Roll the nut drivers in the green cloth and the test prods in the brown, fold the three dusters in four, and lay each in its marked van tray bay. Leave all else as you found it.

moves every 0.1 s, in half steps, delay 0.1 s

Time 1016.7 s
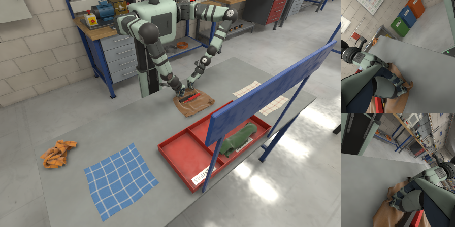C545 R513685481501600500550500587000t512533605i518541605m504540606r489539603e476573454 L535685503501600501583499556000t513468605i518457606m507457606r489462602e590585547

R496504499
hold
hold
R496506499
hold
hold
R497504499
hold
hold
R496506499
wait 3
R496502499 L498498501
R496498499501500502500 L499494503499500498500
R494496500
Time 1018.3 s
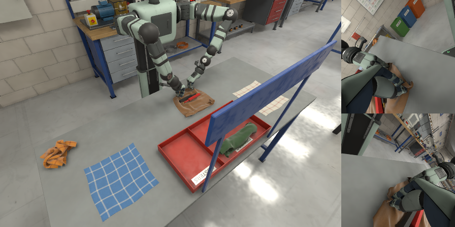C545 R513685481501600500550500587000t512533605i518541605m504540606r489539603e476573454 L535685503501600501583499556000t513468605i518457606m507457606r489462602e590585547

R494494502 L497494505
R492494507 L493496511
R488496514 L490498516
R485498518 L487498519500502500500
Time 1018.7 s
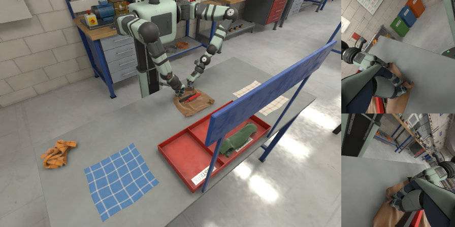C545 R512684482500600500550500587000t512533605i518541605m504540606r489539603e476572454 L535684504501600501583498556000t513468605i518457606m507457606r489462602e591584548

R487500517 L487498517
R487500517 L487500517
R487500517 L487500519
R485498518 L489500518
